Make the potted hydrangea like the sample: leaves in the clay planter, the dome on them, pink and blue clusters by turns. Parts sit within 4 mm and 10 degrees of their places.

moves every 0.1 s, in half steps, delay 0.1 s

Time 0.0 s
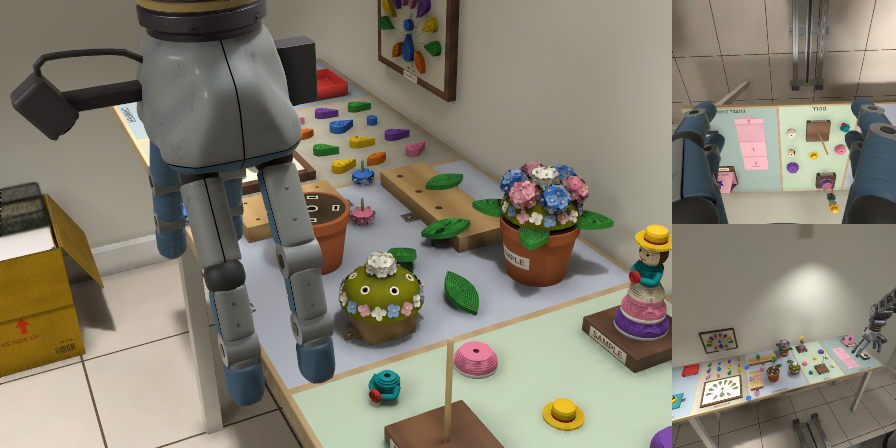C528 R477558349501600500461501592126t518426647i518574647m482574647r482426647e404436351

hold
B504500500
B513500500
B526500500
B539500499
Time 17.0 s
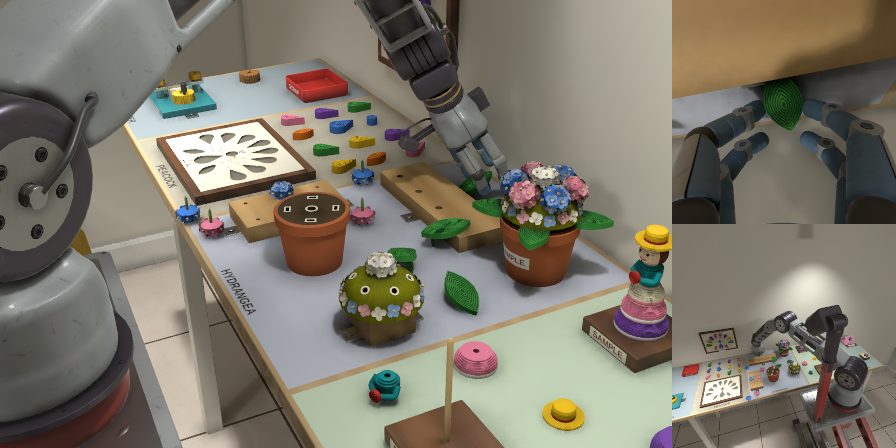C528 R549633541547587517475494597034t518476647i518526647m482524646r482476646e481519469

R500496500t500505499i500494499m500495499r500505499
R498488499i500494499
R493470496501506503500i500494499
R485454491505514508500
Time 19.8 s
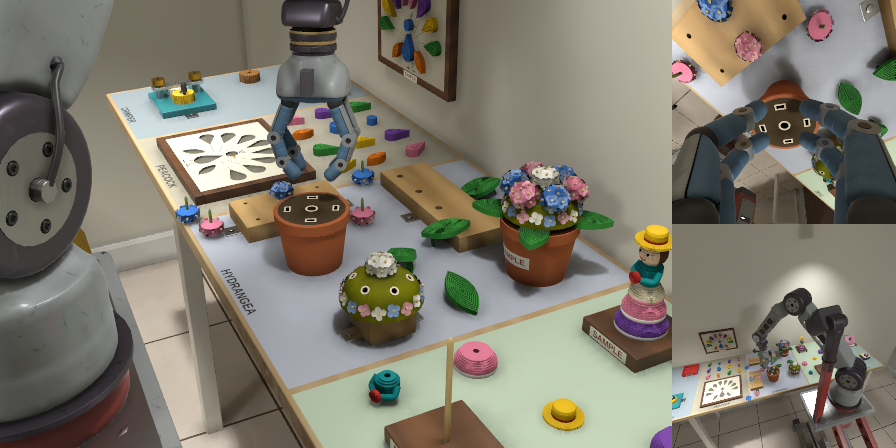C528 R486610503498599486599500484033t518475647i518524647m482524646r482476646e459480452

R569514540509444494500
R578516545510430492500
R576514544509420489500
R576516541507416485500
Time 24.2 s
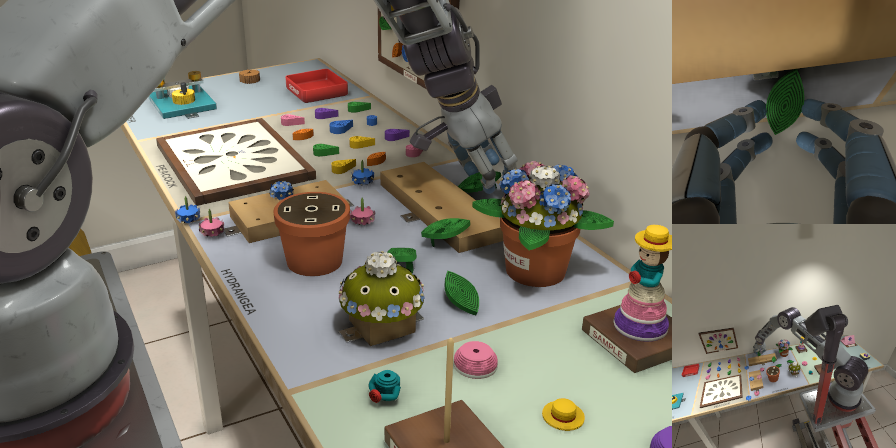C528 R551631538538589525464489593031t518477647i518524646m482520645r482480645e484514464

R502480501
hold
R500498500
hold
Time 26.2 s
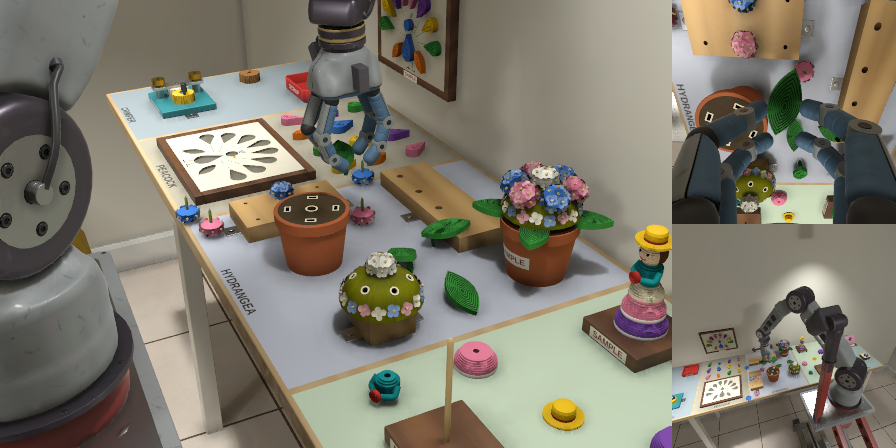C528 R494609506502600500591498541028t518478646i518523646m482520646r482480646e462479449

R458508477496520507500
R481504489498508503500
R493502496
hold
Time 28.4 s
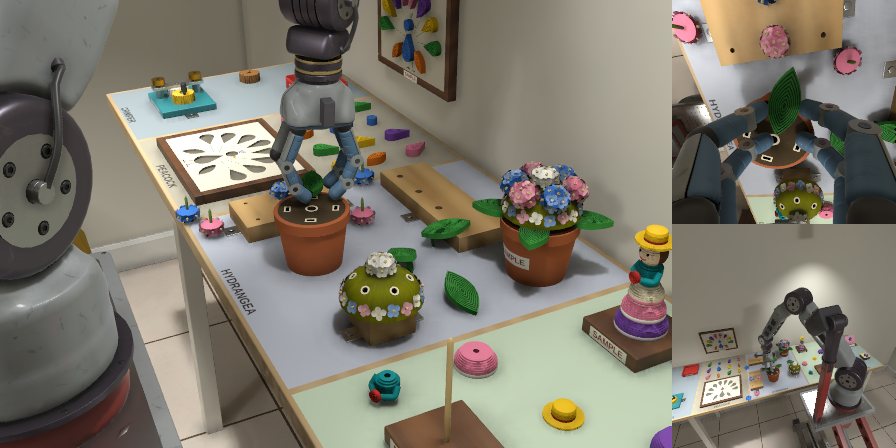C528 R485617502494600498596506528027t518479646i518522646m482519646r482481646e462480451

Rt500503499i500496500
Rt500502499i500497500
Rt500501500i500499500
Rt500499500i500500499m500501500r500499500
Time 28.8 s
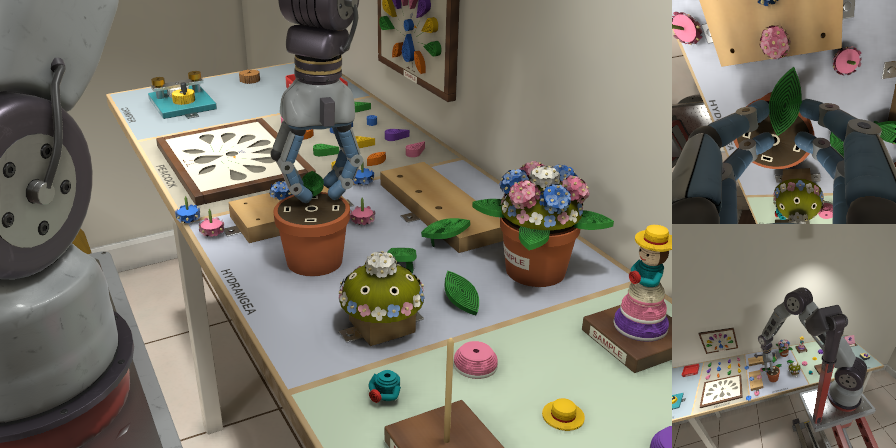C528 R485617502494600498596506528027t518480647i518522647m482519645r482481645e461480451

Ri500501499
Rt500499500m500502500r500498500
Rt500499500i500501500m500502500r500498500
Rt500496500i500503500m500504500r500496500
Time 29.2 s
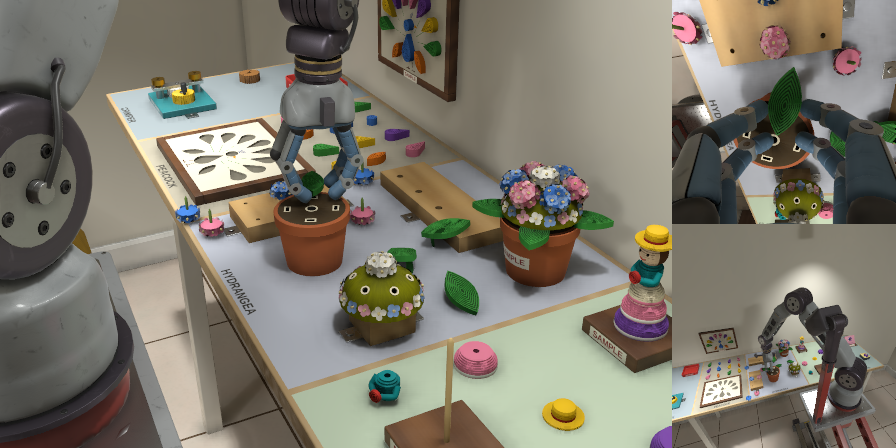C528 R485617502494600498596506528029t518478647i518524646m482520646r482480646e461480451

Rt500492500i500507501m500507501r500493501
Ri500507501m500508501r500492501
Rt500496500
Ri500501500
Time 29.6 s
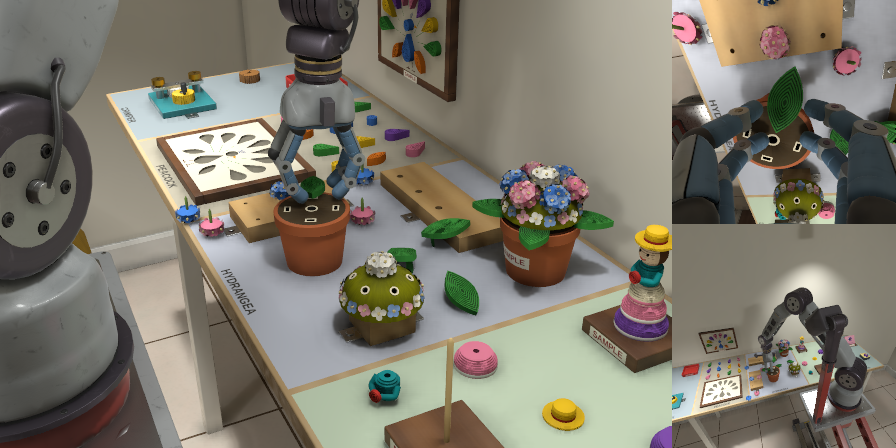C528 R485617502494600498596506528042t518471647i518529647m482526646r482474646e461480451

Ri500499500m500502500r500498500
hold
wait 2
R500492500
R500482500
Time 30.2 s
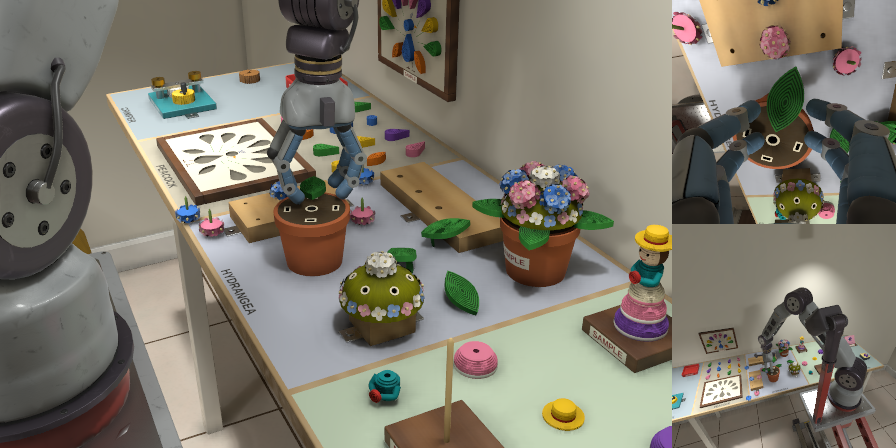C528 R485617502494600498596506528043t518470647i518530647m482529646r482471646e461480451

R502470501
R502462501
R500466500
R500478500
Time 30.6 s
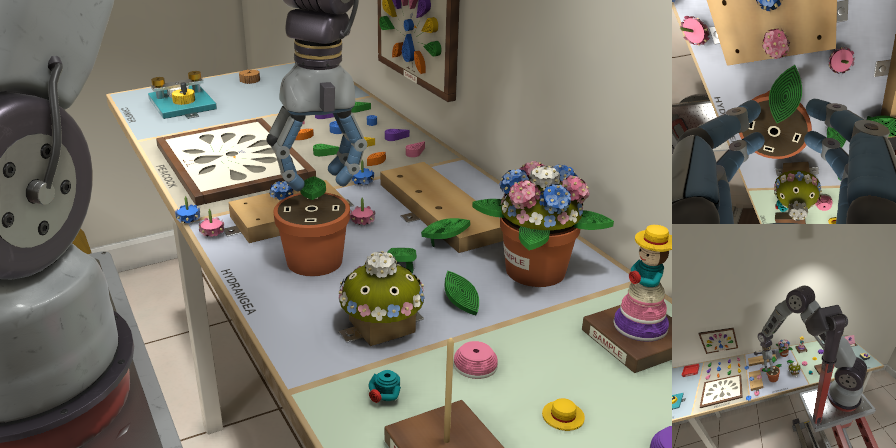C528 R485611502494600498596506528043t518470647i518530647m482529646r482471646e460477448

R500490500
hold
hold
hold
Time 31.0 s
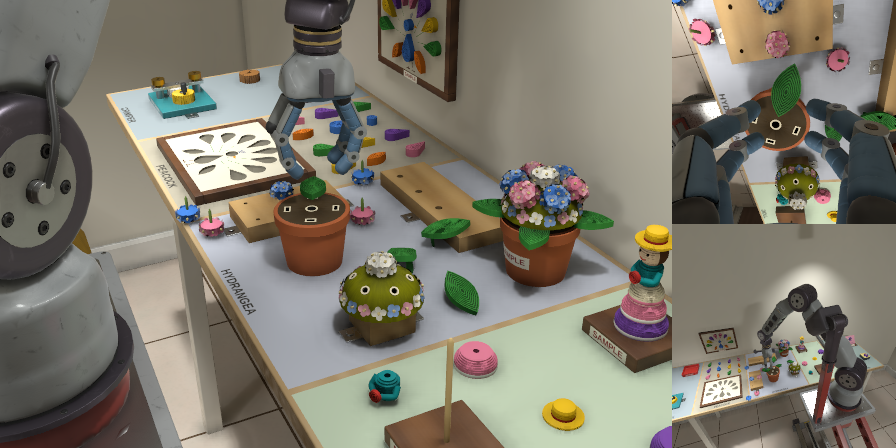C528 R485608502494600498596506528043t518470647i518530647m482529646r482471646e459475447

R508500498500512500500t500499500i500501500m500501500r500499500
R518500494502528501500
R530502490501550503500
R536502487502570504500
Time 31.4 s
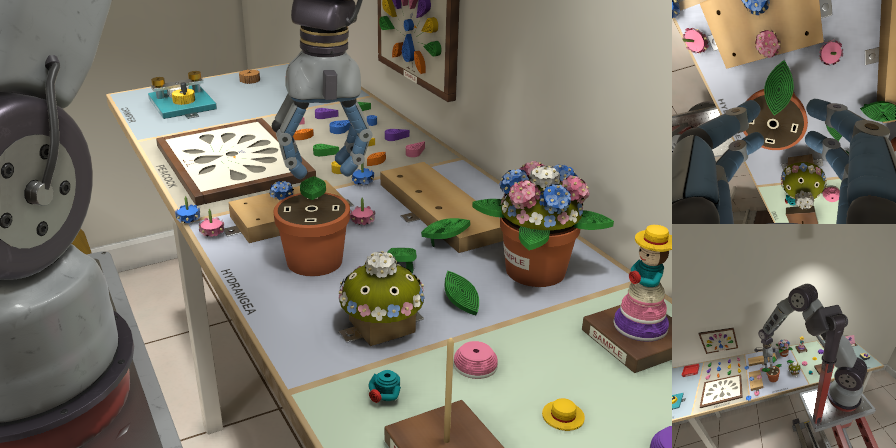C528 R488608501494600499599506514045t518469647i518530647m482530646r482470646e460475446

R537504485501584505500
R534506486500590507500
R533508488499590509500
R531508488498590511500
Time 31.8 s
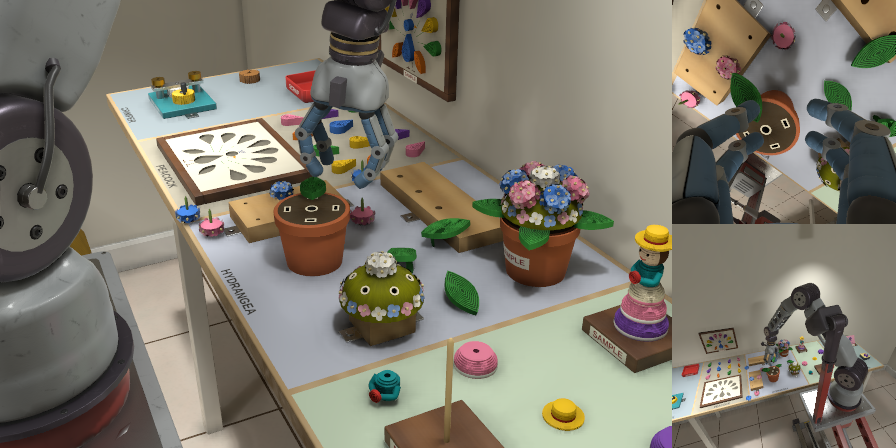C528 R495609498490599505587511453045t518469647i518530647m482530646r482470646e466476443

R528512489497590512500
R528514489497590512500
R527516491496590514500
R524518491495590516500
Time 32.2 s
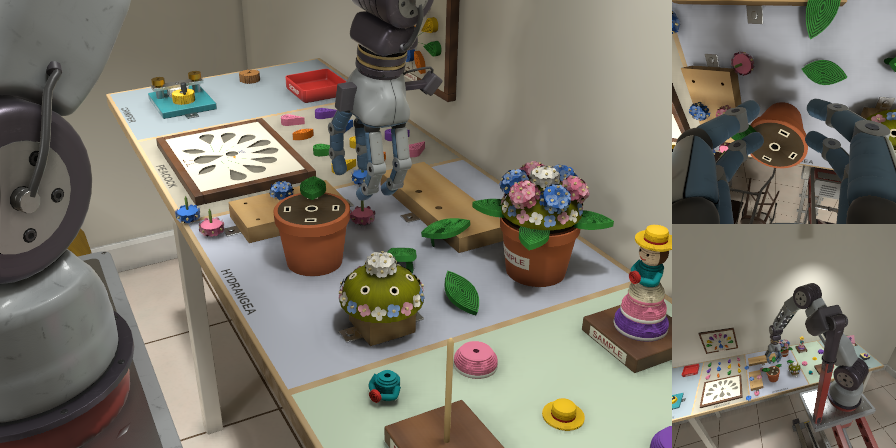C528 R501612496486598512537516408045t518469647i518530647m482530646r482470646e471477441

R524520491494590517500
R524522491493588519500
R524526491494588522500
R522528490494588522500
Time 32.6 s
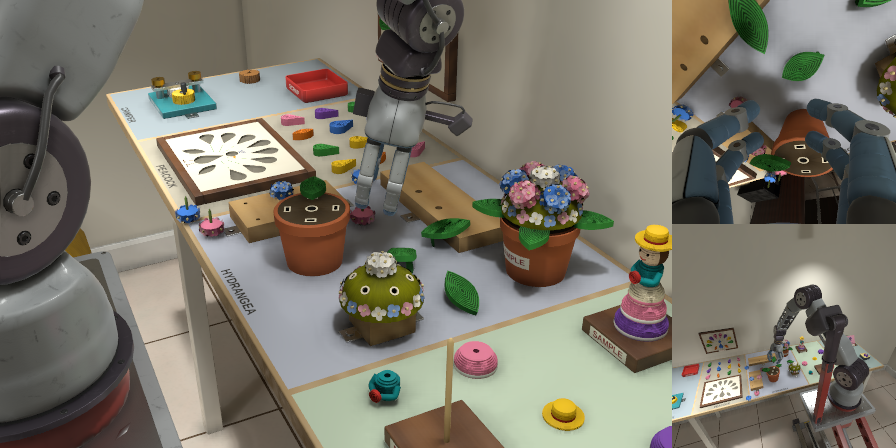C528 R507616494483597518470512406045t518469647i518530647m482530646r482470646e477480440

R522530490492584521500
R521532492492576521500
R518528494494554517500
R512520496495534511500
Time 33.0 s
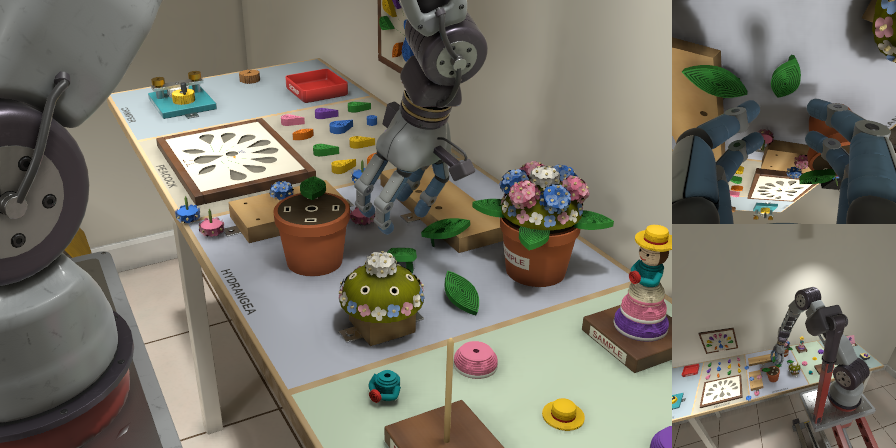C528 R511623492480595524421499439045t518469647i518530647m482530646r482470646e484485440

R504510498497516505500
hold
hold
R501508498501502498500t500501500
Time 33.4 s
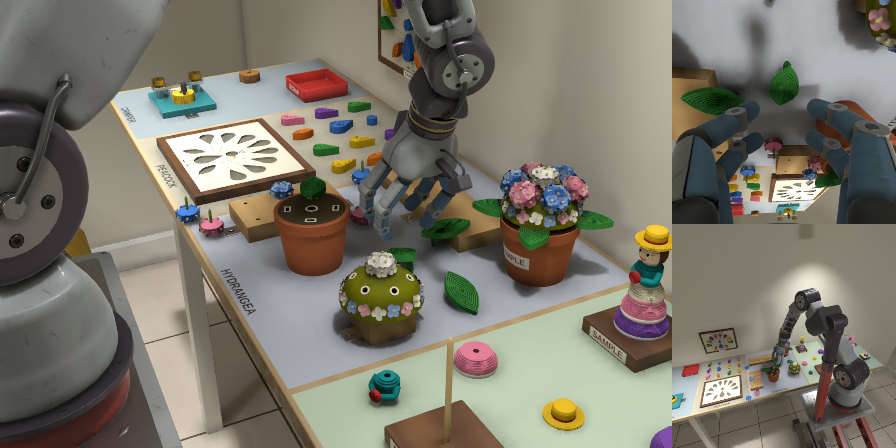C528 R512625492479595525415495448045t518469647i518530647m482530646r482470646e487487440

R500520496
R498534496500502500500
R496542500498504499500
R496536502
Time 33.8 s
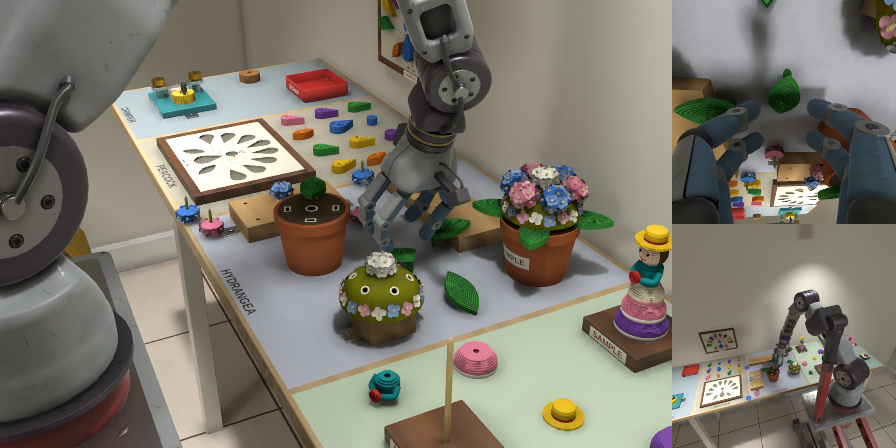C528 R512630491480595525414495450044t518470647i518530647m482530646r482470646e488489441

R499522502500500500500
R500510500
hold
hold
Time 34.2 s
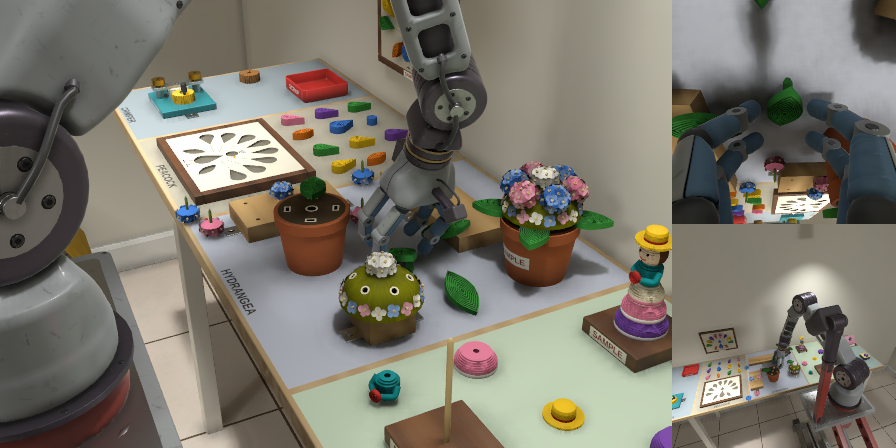C528 R512634492480595525413495450044t518470647i518530647m482530646r482470646e490493444

hold
R497500501t500503500i500498500m500499500r500502500
R496502502t500506500i500495500m500495500r500505500
hold
Rt500505500i500495500m500495500r500505500
Ri500495500m500495500r500505500
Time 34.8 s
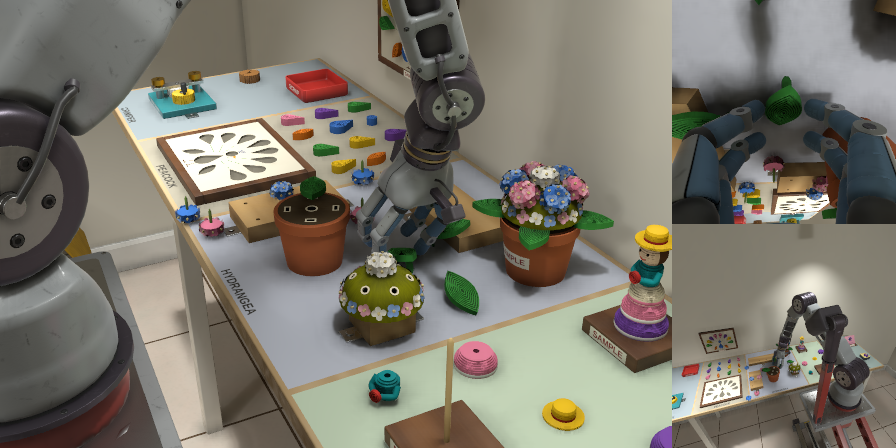C528 R511635492480595525413495450036t518475647i518527647m482527646r482473646e490493444

Rt500503499i500497499m500498499r500502499
R501494498t500504498i500495498m500496499r500503499
R501488498501498498500t500506498i500494498m500496499r500504499
R501474498503480490500
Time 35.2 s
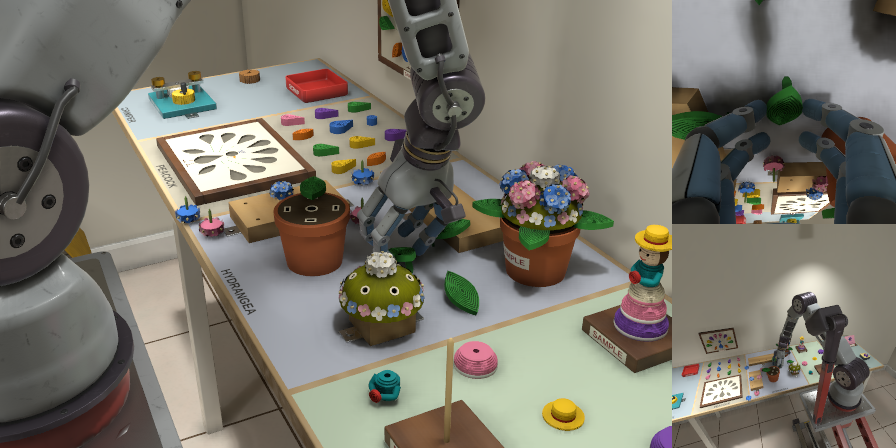C528 R511634492480595525413495450032t518477647i518525647m482523646r482477646e489493444

R498464499506460483500i500494499
R497460498508440472500
R497464501507424465500
R496466500505416461500
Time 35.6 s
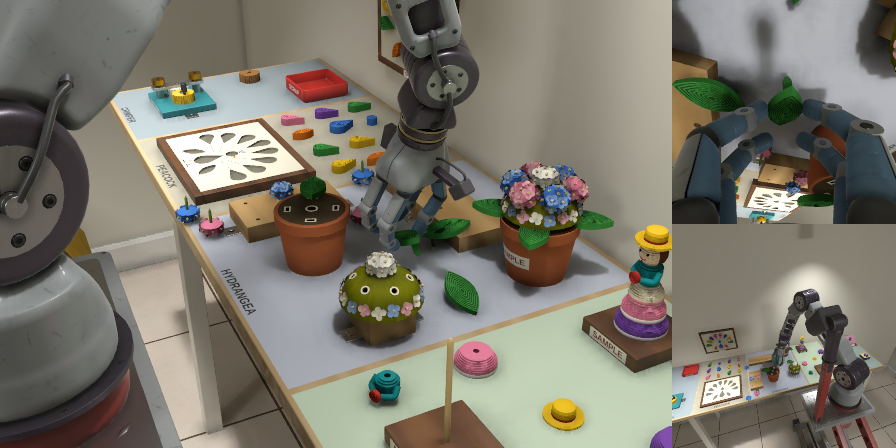C528 R511627491486596525430508429030t518478646i518525646m482520645r482480645e485487441

R496470500502414462500
R493472500500414462500
R495474501497414463500
R495474501494414464500
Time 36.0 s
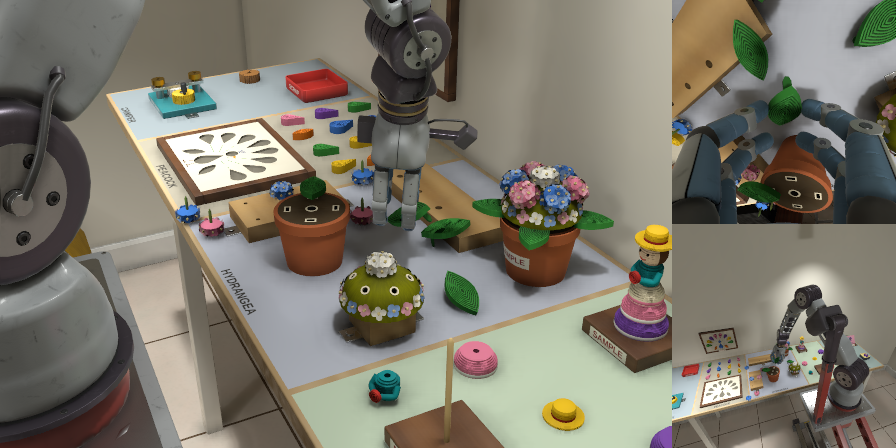C528 R511621491499598522492522403029t518479646i518524646m482520645r482481645e477480440

R493476500491414464500
R493476500489414465500
R493478500486414466500
R493478500481416465500
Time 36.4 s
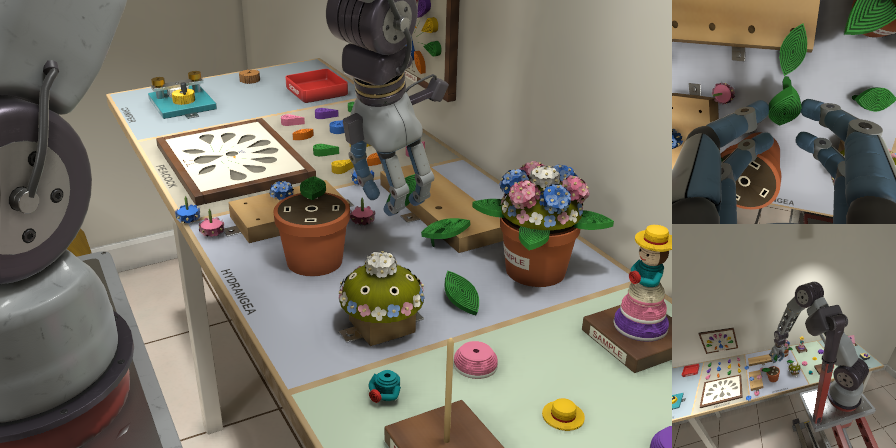C528 R510615492513597519557509418028t518479646i518523646m482520645r482481645e470475439

R492478502479416466500
R492478502475416468500
R493478500472416469500
R490478501470416468500
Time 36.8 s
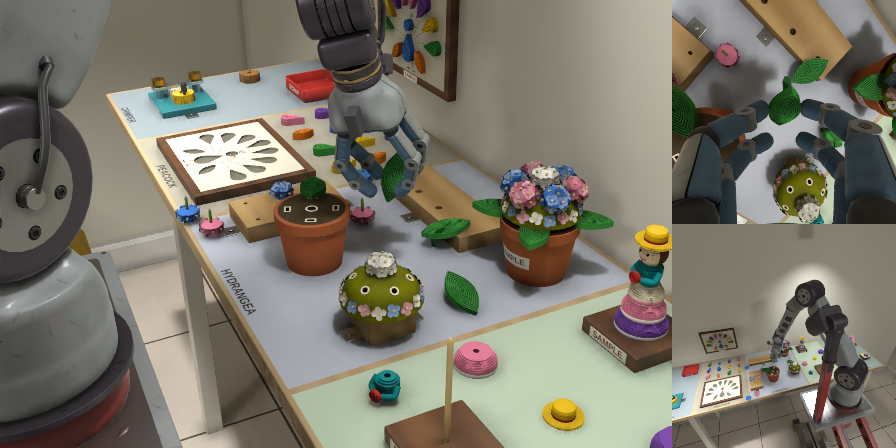C528 R508610492526595516593480469028t518479646i518523646m482520645r482481645e463471439

R490478501468418469500
R489478503465418469500
R487478502462420470500
R483480501459422471500
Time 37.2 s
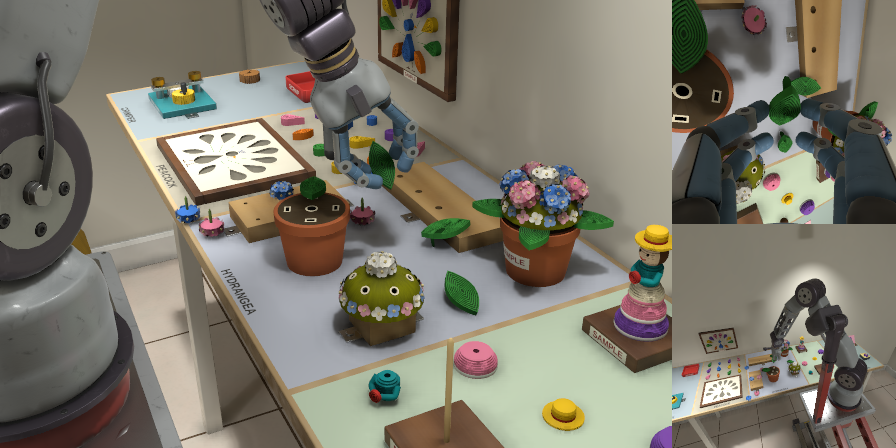C528 R506605492539591514584459535028t518479646i518523646m482520645r482481645e457469438

R480486502457422471500
R477496503454424472500
R475508503451426473500
R476520504450430474500
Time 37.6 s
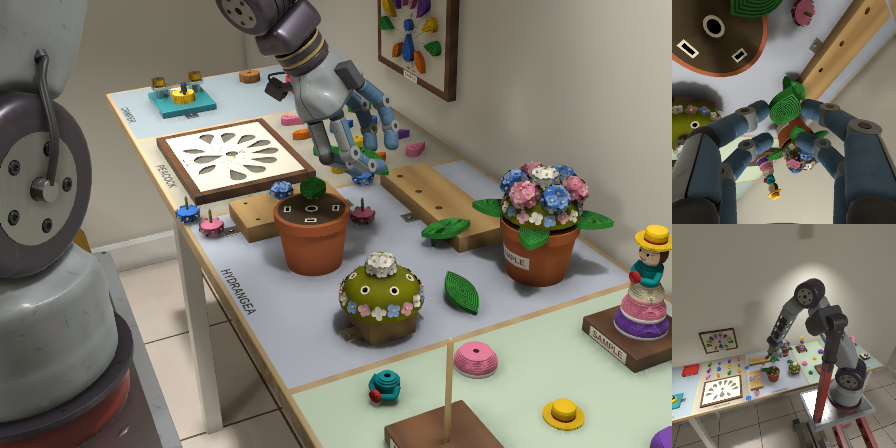C528 R502602493551585512538466586027t518479646i518523646m482520645r482481645e451468440

R480528502452438478500
R486524501464456483500
R490518501477472488500
R496510500489486495500t500503500i500495499m500499500r500501500
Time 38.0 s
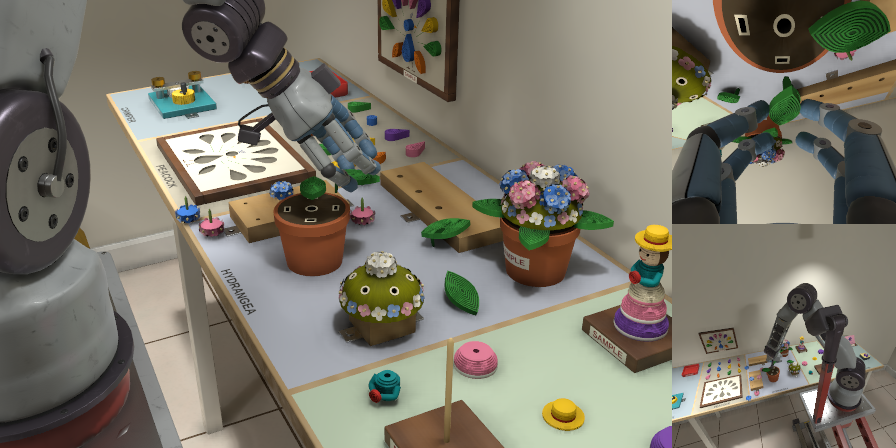C528 R498607493560579509492495600027t518480646i518523646m482520645r482481645e447472448

hold
hold
Ri500496499
R499500502t500502499i500497499m500502500r500498500
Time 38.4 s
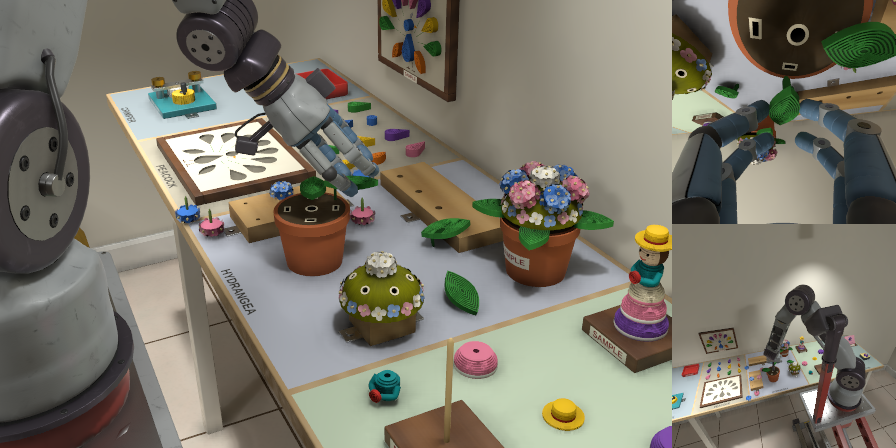C528 R498608493561578509485501599027t518479647i518522646m482519645r482481645e447473449

R496502502503500499500i500498500m500502501r500498501
R492506502504500498500t500501500r500497501
R493510500504500498500i500499500m500502501
R496512500
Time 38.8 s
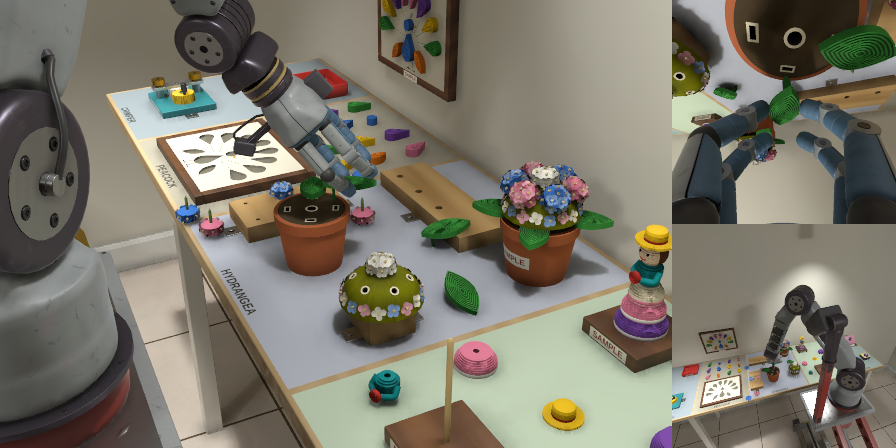C528 R497608493562578510485499599027t518479647i518523647m482521646r482480646e446474450

R502514501
R508514502
Rr500499500
hold
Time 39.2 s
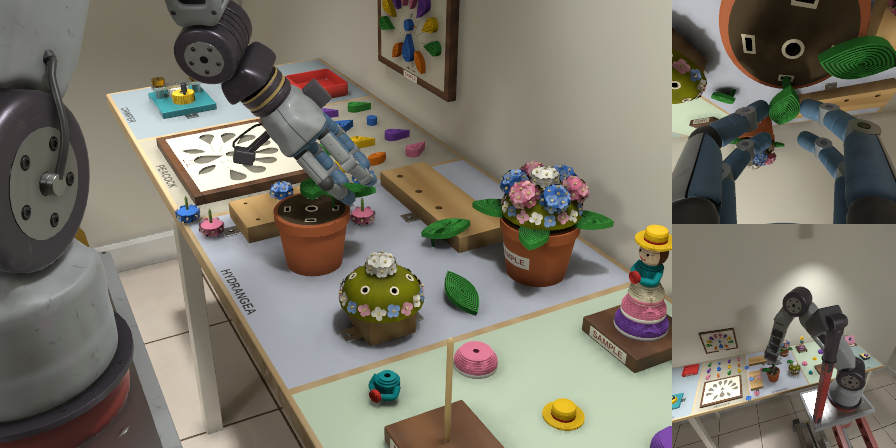C528 R497611494562577510485498599028t518479647i518523647m482522646r482479646e447476452

R500500500
Rm500501500
R500502500
R500508500
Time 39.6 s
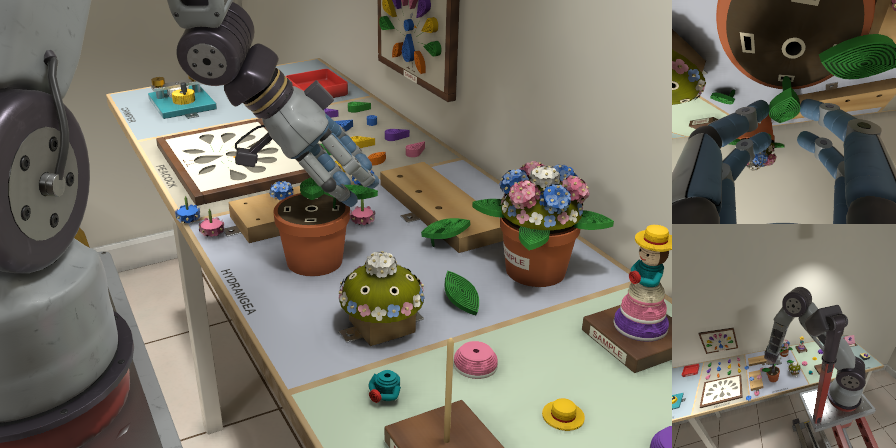C528 R497612494562577511485498599028t518479647i518523647m482522646r482478646e447476452

R498514499
R498518499
R500518500
hold
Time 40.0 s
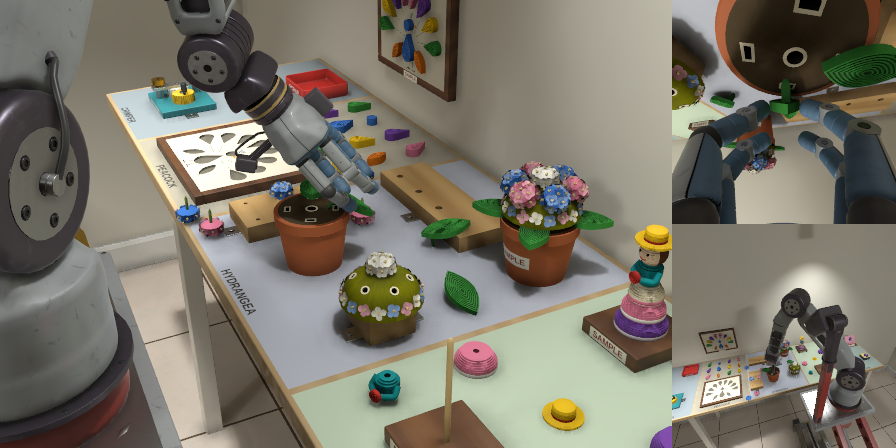C528 R497614494562577510485498599027t518480647i518523647m482522646r482478646e448478454

Ri500499500
hold
hold
Rt500503499i500496499m500497499r500503499
Ri500495499m500496499r500504499
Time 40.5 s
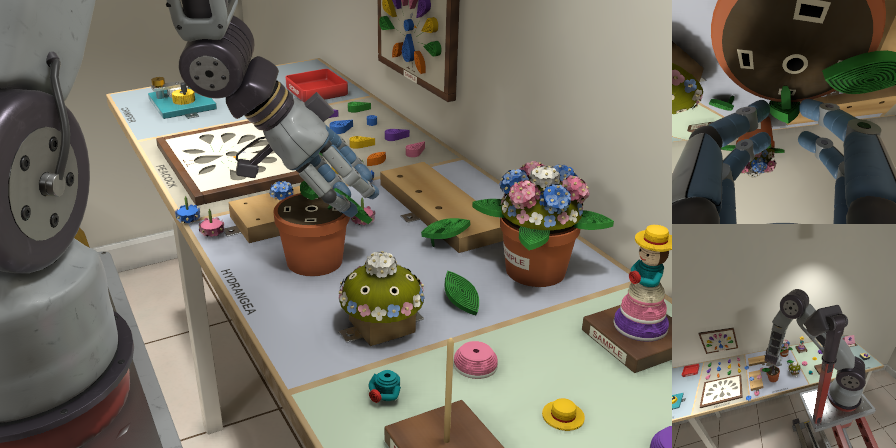C528 R497615494562577511485498599027t518480647i518523647m482522646r482478646e448479455

R500498500t500504499i500494498m500495499r500505499
R500494500
R500480500502502501500t500504499
R501460498502506504500
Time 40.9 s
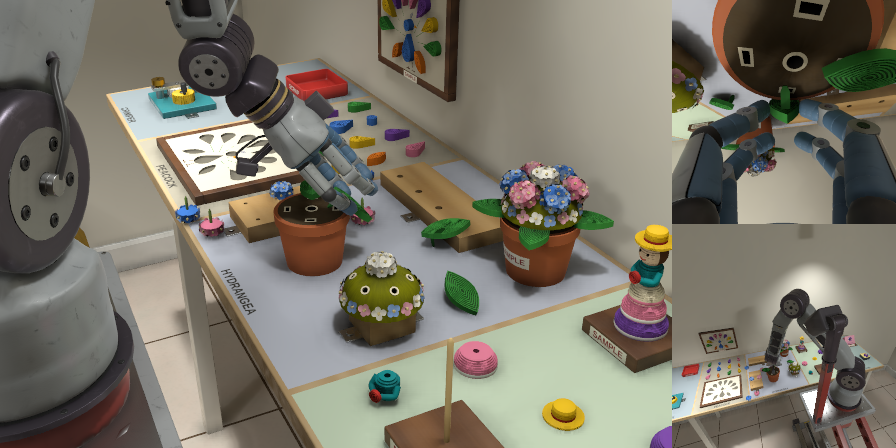C528 R497614494562578510486498599025t518480647i518522646m482518645r482482645e448478454

R514466492504524509500i500496499
R535496481505552519500t500503499m500501500r500499500
R546524474504572524500i500497500m500502501r500498501
R543534475504582521500i500498500
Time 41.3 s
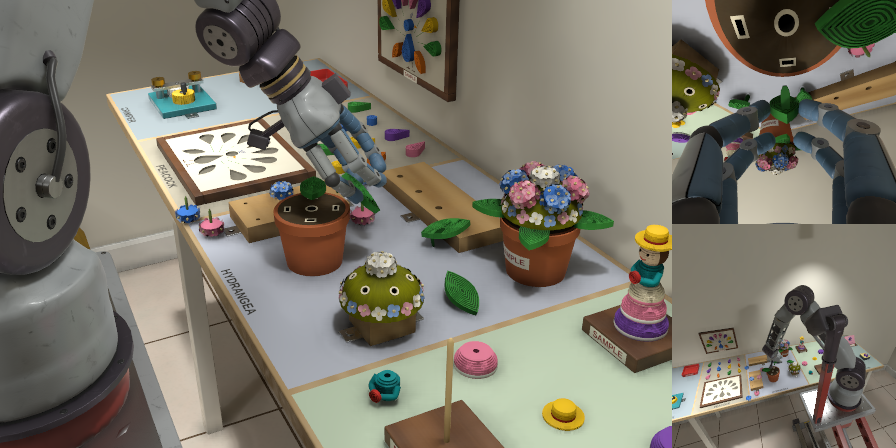C528 R502611490555583497513495599025t518480647i518521646m482518645r482483645e450475450

R539538479501586514500t500502500r500498501
R539538479495586509500m500502500
R540538477492584502500t500501500
R541538476489578495500r500499500
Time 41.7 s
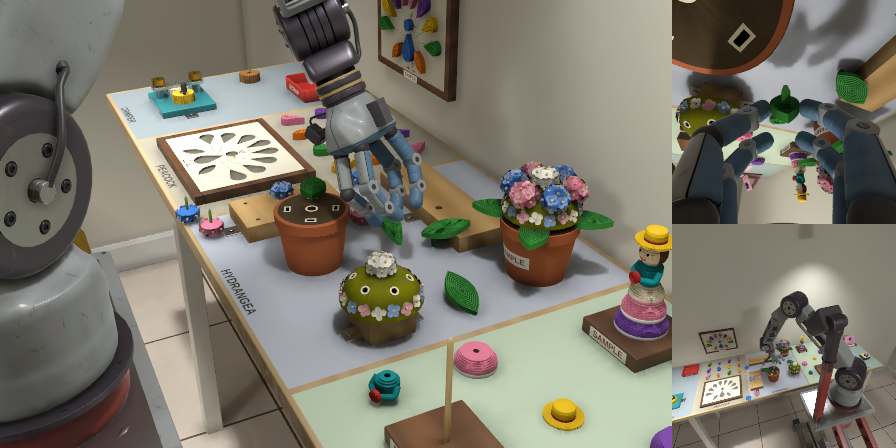C528 R511619485535587467570499572025t518481647i518522647m482520646r482481646e462485456

R537532478488560493500i500498499
R529524483490536494500r500499500
R518512490495518497500
Ri500498500
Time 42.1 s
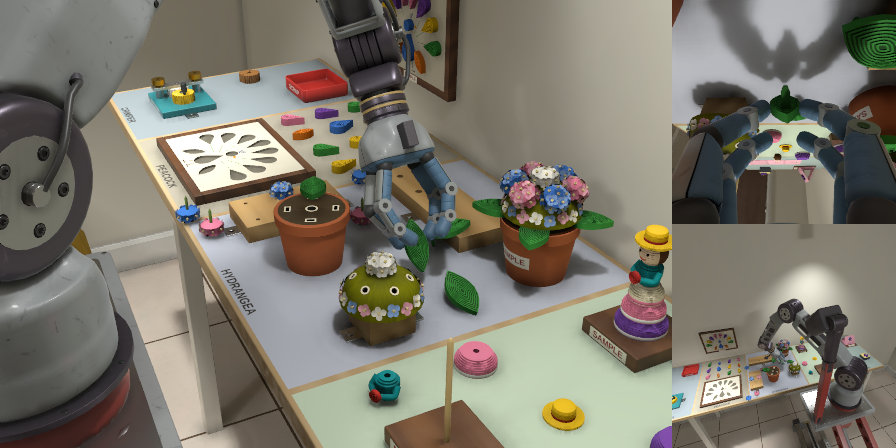C528 R517625480522583449592500540026t518480647i518522646m482521646r482480646e473498461

R501500498
hold
hold
R500504500
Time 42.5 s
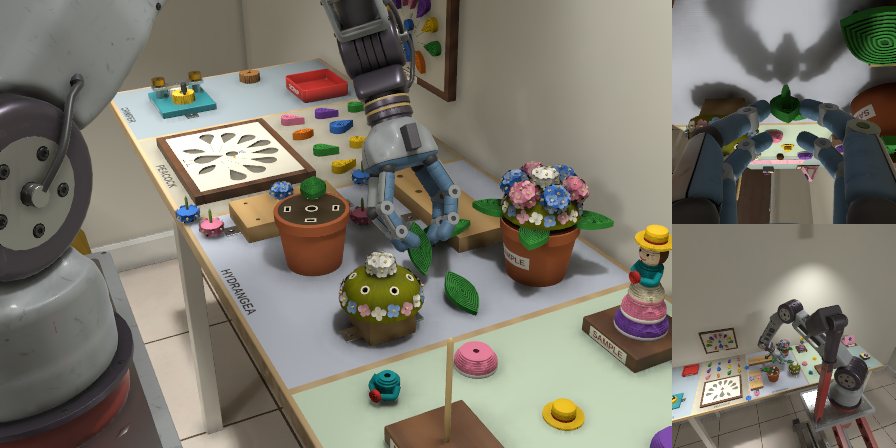C528 R518625479522583449592500539026t518480647i518522647m482521646r482480646e474499461

R498510499
R498516499502502501500
R497518501508502502500
R498520503519500507500
